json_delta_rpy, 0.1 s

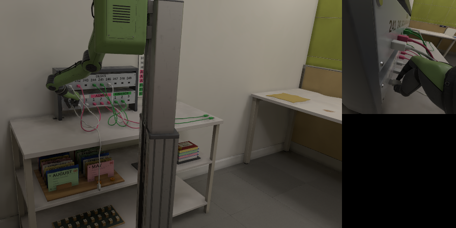R 264 -658 842, 8 -42 -91, -96 -29 4, 4, tips 15 33 123, 17 58 126, 7 45 63, -10 44 55. Base. Camera 126 1091 1352, -25 -92 -30, -97 24 7

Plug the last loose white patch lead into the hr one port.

{"arm": {"position": {"x": 0.4, "y": -1.2, "z": -0.1}, "grip": 0.00, "thumb": {"thumb_x": 1.5, "thumb_y": 1.3, "thumb_z": 0.4}, "ring": {"ring_x": 0.0, "ring_y": -1.0, "ring_z": 1.1}}}
